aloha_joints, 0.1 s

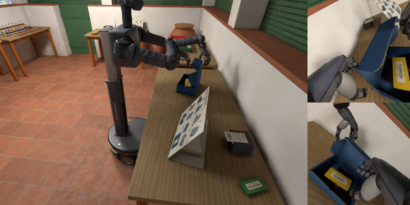R joints 75 1 -82 103 33 -104 91, 484 109 237, 11 2 -99, 99 -2 11, 52, tips 15 13 124, 21 81 126, 4 81 125, -13 82 121, -27 84 109. L joints 61 33 -39 60 85 -80 -41, 658 227 210, -8 -15 -99, -56 83 -8, 54, tips 15 -12 124, 21 -81 125, 4 -81 125, -12 -82 122, -27 -84 109. Torso joints 748. Base. Camera 438 -1268 780, -12 81 -57, 99 15 0
[1.071, 0.568, -0.672, 1.047, 1.479, -1.388, -0.720, 0.56, 0.015, -0.012, 0.124, 0.021, -0.081, 0.125, 0.004, -0.081, 0.125, -0.012, -0.082, 0.122, -0.027, -0.084, 0.109, 1.309, 0.020, -1.429, 1.798, 0.569, -1.819, 1.585, 0.54, 0.015, 0.013, 0.124, 0.021, 0.081, 0.126, 0.004, 0.081, 0.125, -0.013, 0.082, 0.121, -0.027, 0.084, 0.109, 0.748, 0.000, 0.000, 0.000]

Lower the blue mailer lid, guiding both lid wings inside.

[1.072, 0.568, -0.673, 1.048, 1.478, -1.387, -0.719, 0.56, 0.015, -0.013, 0.124, 0.021, -0.081, 0.126, 0.004, -0.081, 0.126, -0.012, -0.082, 0.122, -0.027, -0.085, 0.109, 1.443, 0.114, -1.412, 1.861, 0.700, -1.767, 1.553, 0.57, 0.015, 0.012, 0.124, 0.021, 0.081, 0.126, 0.004, 0.082, 0.125, -0.013, 0.083, 0.121, -0.027, 0.084, 0.109, 0.749, 0.000, 0.000, 0.000]
